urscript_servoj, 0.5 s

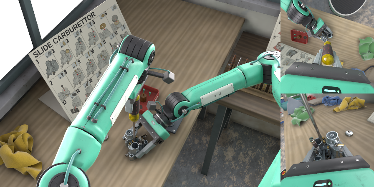R joints 65 52 -83 115 -91 24 -20, 561 -60 20, 29 84 -46, 94 -33 0, 75. L joints 110 9 -86 85 104 -100 -87, 557 -58 255, 8 3 -100, -27 96 1, 31. Torso joints 504. Base. Camera 139 433 1053, 40 -51 -76, -79 -61 -1
servoj([1.1422, 0.9023, -1.4468, 1.9989, -1.5919, 0.4188, -0.3482]) # right
rq_move(81) # right
servoj([1.9189, 0.1492, -1.4949, 1.4811, 1.8154, -1.7371, -1.5119]) # left
rq_move(184) # left
set_torso([0.504])
set_base([0.000, 0.000, 0.0000])

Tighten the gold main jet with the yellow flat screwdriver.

servoj([1.1444, 0.9025, -1.4466, 2.0000, -1.5938, 0.4212, -0.3435]) # right
rq_move(104) # right
servoj([1.9908, 0.1177, -1.6015, 1.4182, 1.9384, -1.7288, -0.5117]) # left
rq_move(255) # left
set_base([0.000, 0.000, 0.0001])
